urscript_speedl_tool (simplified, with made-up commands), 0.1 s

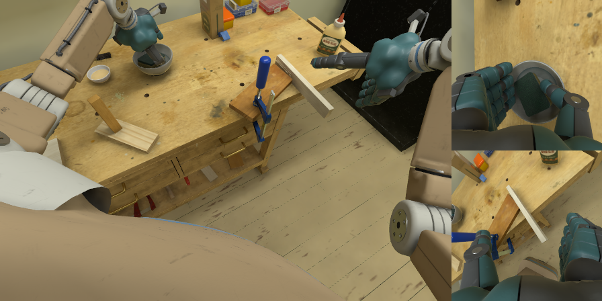R 341 417 476, -28 77 58, 90 41 -11, 156, tips 0 -96 181, 43 93 184, 14 93 184, -14 93 184, -43 93 184. L -266 499 714, 9 87 49, 51 38 -77, 57, tips 0 43 181, 43 -40 183, 14 -40 183, -14 -40 183, -43 -40 183. Camera 585, 0 87 49, 100 0 0

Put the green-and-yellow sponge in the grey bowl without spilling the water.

right: speedl(in_tool([0.000, 0.000, 0.000, 0.00, 0.00, 0.00]), a=5)
right: rq_move(0)
right: set_thumb([0.000, 0.000, 0.000])
right: set_index([0.000, 0.000, 0.000])
right: set_middle([0.000, 0.000, 0.000])
right: set_ring([0.000, 0.000, 0.000])
right: set_little([0.000, 0.000, 0.000])
left: speedl(in_tool([0.029, -0.034, -0.089, 0.00, 0.00, 0.00]), a=5)
left: rq_move(163)
left: set_thumb([0.000, 0.000, 0.000])
left: set_index([0.000, 0.000, 0.000])
left: set_middle([0.000, 0.000, 0.000])
left: set_ring([0.000, 0.000, 0.000])
left: set_little([0.000, 0.000, 0.000])
